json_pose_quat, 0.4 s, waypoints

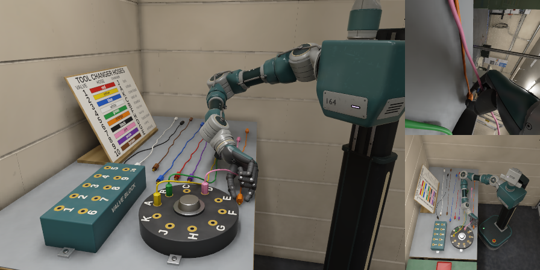R 407 -28 12, 55 61 -57, -77 63 -7, 8, tips 15 32 124, 15 66 126, 7 43 74, -10 40 66, -21 39 60. Base. Camera 809 504 404, -45 -83 -32, -88 47 1
{"arm": {"position": [0.407, -0.028, 0.012], "rotation": [0.429, -0.394, 0.795, 0.169], "gripper": 0.008, "thumb": [0.015, 0.032, 0.124], "index": [0.015, 0.066, 0.126], "middle": [0.007, 0.043, 0.074], "ring": [-0.010, 0.040, 0.066], "little": [-0.021, 0.039, 0.060]}, "base": [0.000, 0.000, 0.000]}

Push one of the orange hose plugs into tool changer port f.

{"arm": {"position": [0.408, -0.029, 0.010], "rotation": [0.427, -0.392, 0.797, 0.170], "gripper": 0.000, "thumb": [0.016, 0.039, 0.123], "index": [0.017, 0.052, 0.124]}, "base": [0.000, 0.000, -0.001]}
